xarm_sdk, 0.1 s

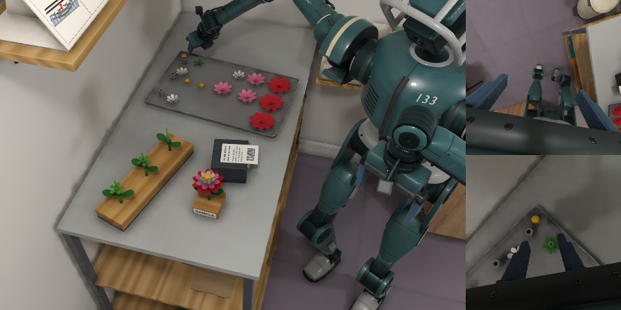R 90 -828 95, -7 -56 -82, -99 12 1, 44. L 390 147 400, 0 0 -100, 0 -100 0, 110. Base. Camera 997 346 1197, -44 -47 -76, -73 68 0
right.set_servo_cartesian([90.0, -828.2, 94.7, 179.6, -34.5, -96.7])
right.set_gripper_position(340)
left.set_servo_cartesian([389.9, 147.0, 399.8, 179.9, -0.1, 0.1])
left.set_gripper_position(850)
base.move(0.0, 0.0, 0.0)

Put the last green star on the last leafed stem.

right.set_servo_cartesian([79.0, -835.2, 67.7, 179.6, -34.5, -97.2])
left.set_servo_cartesian([390.0, 147.3, 399.7, 180.0, -0.1, 0.1])
